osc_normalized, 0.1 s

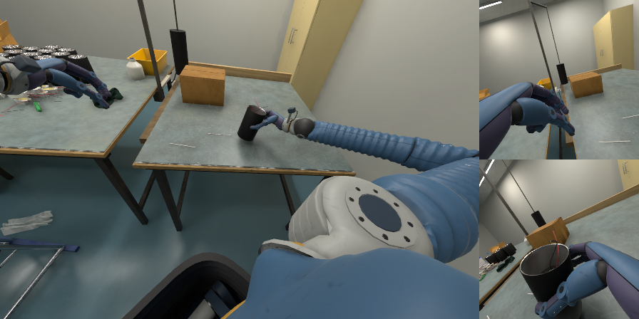R 483 -635 109, 70 65 -30, 68 -73 0, 83, tips 14 -6 142, 23 92 142, 6 92 142, -11 90 137. L 685 -157 262, -2 -64 -77, -81 46 -36, 22, tips 15 -23 144, 24 -60 142, 6 -60 142, -9 -32 71. Camera 119 -69 505, 41 -58 -70, -74 -66 12

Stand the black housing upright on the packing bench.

[-0.011, 0.009, -0.005, 0.033, -0.067, 0.021, -0.18, 0.000, 0.000, 0.000, 0.000, 0.000, 0.000, 0.000, 0.000, 0.000, 0.000, 0.000, 0.000, 0.001, 0.002, 0.000, 0.000, 0.000, 0.000, 0.62, 0.000, 0.000, 0.000, 0.000, 0.000, 0.000, 0.000, 0.000, 0.000, 0.000, 0.000, 0.000]
